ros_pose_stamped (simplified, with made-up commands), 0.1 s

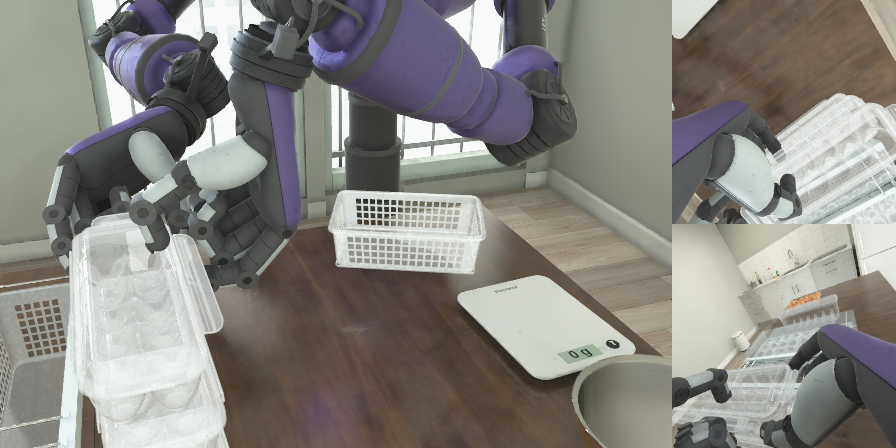R 974 245 185, 49 71 -50, 82 -57 0, 60, tips 26 24 218, 26 142 219, 11 79 110, -18 75 98, -39 73 89. L 990 337 209, 69 -49 -53, 43 -30 85, 11, tips 29 -56 195, 30 -111 198, 11 -76 123, -17 -72 110, -37 -69 99. Camera 1415 884 590, -73 -52 -45, -58 82 -1
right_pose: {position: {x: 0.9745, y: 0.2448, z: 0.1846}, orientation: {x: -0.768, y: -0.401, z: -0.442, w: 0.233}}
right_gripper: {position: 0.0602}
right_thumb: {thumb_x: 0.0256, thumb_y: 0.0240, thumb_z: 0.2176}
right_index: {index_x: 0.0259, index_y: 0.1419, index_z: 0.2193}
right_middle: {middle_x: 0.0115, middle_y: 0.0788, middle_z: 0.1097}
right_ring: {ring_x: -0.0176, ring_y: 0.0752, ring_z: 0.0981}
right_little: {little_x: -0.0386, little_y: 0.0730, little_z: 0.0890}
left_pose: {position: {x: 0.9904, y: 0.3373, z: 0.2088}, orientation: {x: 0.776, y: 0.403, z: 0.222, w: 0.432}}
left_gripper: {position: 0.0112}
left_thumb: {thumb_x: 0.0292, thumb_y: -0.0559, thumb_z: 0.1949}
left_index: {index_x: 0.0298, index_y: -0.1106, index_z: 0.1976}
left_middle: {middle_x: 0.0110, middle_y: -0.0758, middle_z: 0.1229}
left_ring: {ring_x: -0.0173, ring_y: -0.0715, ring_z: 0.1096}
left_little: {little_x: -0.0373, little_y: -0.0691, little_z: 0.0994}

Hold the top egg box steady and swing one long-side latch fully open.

right_pose: {position: {x: 0.9742, y: 0.2446, z: 0.1845}, orientation: {x: -0.767, y: -0.403, z: -0.442, w: 0.233}}
right_gripper: {position: 0.0456}
right_thumb: {thumb_x: 0.0265, thumb_y: 0.0584, thumb_z: 0.2118}
right_index: {index_x: 0.0294, index_y: 0.1065, index_z: 0.2143}
right_middle: {middle_x: 0.0115, middle_y: 0.0788, middle_z: 0.1096}
right_ring: {ring_x: -0.0184, ring_y: 0.0753, ring_z: 0.0982}
right_little: {little_x: -0.0372, little_y: 0.0725, little_z: 0.0894}
left_pose: {position: {x: 0.9911, y: 0.3368, z: 0.2080}, orientation: {x: 0.776, y: 0.403, z: 0.222, w: 0.432}}
left_gripper: {position: 0.0000}
left_thumb: {thumb_x: 0.0294, thumb_y: -0.0589, thumb_z: 0.1942}
left_index: {index_x: 0.0300, index_y: -0.1090, index_z: 0.1971}
left_middle: {middle_x: 0.0109, middle_y: -0.0760, middle_z: 0.1233}
left_ring: {ring_x: -0.0175, ring_y: -0.0711, ring_z: 0.1094}
left_little: {little_x: -0.0369, little_y: -0.0692, little_z: 0.0989}
